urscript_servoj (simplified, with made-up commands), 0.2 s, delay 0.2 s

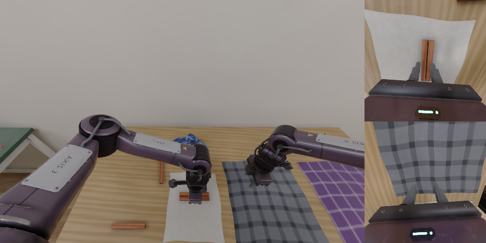R joints 97 66 -123 114 -64 -8 45, 384 -307 917, 0 0 -100, -100 0 0, 44. L joints 78 2 -111 94 -70 -14 90, 335 -53 870, 0 0 -100, 100 -4 0, 26. Torso joints 822. Base. Head 0 45. Camera 137 -3 1535, 70 0 -71, 0 -100 0
right: servoj([1.6875, 1.1586, -2.1459, 1.9967, -1.1224, -0.1481, 0.7929])
right: rq_move(153)
left: servoj([1.3621, 0.0300, -1.9310, 1.6481, -1.2222, -0.2433, 1.5733])
left: rq_move(196)
set_torso([0.822])
set_base([0.000, 0.000, 0.0000])
set_head([-0.0017, 0.7859])

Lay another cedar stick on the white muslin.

left: servoj([1.4336, 0.1189, -1.9516, 1.6880, -1.1929, -0.1802, 1.2657])
left: rq_move(189)
set_base([0.000, 0.000, -0.0003])
set_head([-0.0006, 0.7856])
